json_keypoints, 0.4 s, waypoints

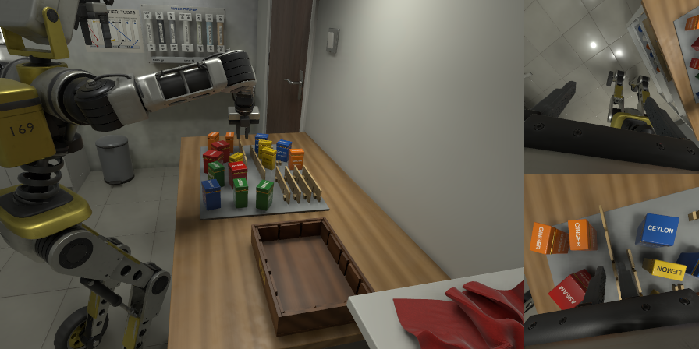R 572 -206 103, 25 23 -94, 69 -72 0, 21. L 325 240 411, 0 0 -100, 0 -100 0, 110. Base. Camera -294 -850 507, 75 47 -47, 55 -83 4
{"right": {"points": [541.6, -234.1, 215.6, 557.5, -191.3, 102.8, 585.6, -220.9, 102.9]}, "left": {"points": [324.6, 240.1, 531.4, 324.8, 175.1, 411.4, 324.7, 305.1, 411.5]}, "base": [0.0, 0.0, 0.000]}

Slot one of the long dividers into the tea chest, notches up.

{"right": {"points": [541.8, -234.3, 155.2, 557.6, -191.5, 42.3, 585.7, -221.0, 42.4]}, "left": {"points": [324.8, 239.8, 531.4, 325.0, 174.9, 411.4, 324.9, 304.9, 411.5]}, "base": [0.1, 0.0, 0.000]}
